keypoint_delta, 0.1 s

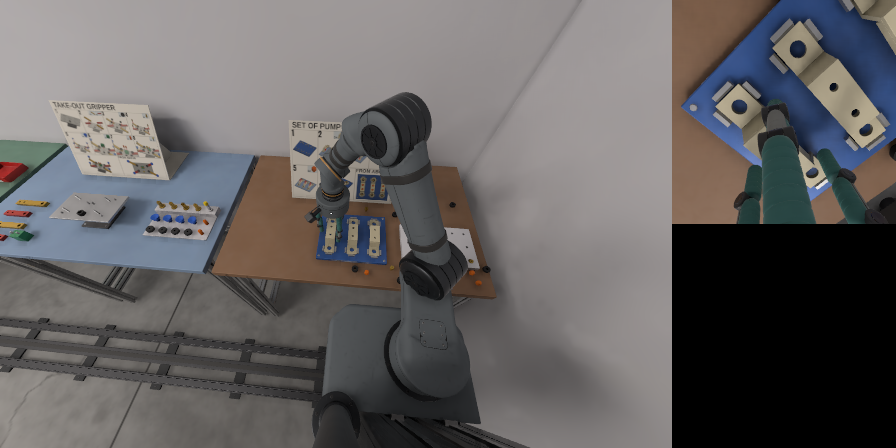R -9 687 438, 0 100 0, 100 0 -10, 70. Base. Head 5 56. Camera 1585, 0 83 56, 100 0 0

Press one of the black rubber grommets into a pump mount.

R506480490500500503500500497
